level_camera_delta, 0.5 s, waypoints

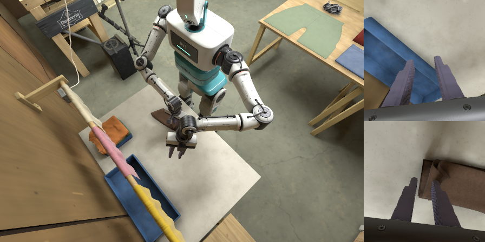R -71 1107 499, -1 100 0, -85 -1 53, 26. L -68 902 233, -26 94 -22, 96 26 -2, 37. Base. Camera 1152, -3 91 42, 100 4 0

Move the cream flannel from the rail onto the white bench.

R512499492496500494500 L500500500 B500500500
